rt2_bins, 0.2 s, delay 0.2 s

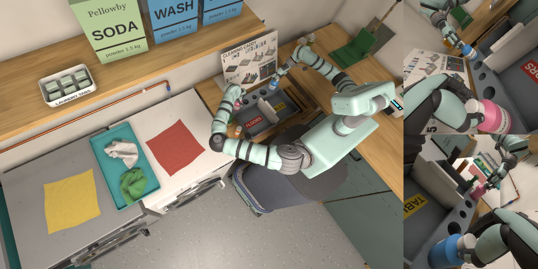R 454 -214 135, 2 1 -100, 17 99 1, 20, tips 11 22 104, 16 54 105, 3 55 104. L 474 79 136, 0 -2 -100, -18 98 -2, 19, tips 12 -23 104, 17 -55 105, 3 -56 105. Base. Camera 71 708 1234, 29 -26 -92, -58 -81 4

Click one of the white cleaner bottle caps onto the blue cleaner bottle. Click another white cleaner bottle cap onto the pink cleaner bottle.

0 129 128 131 128 128 128 238 128 128 128 128 128 128 128 128 128 128 128 131 128 128 128 241 128 128 128 128 128 128 128 128 128 128 128 128
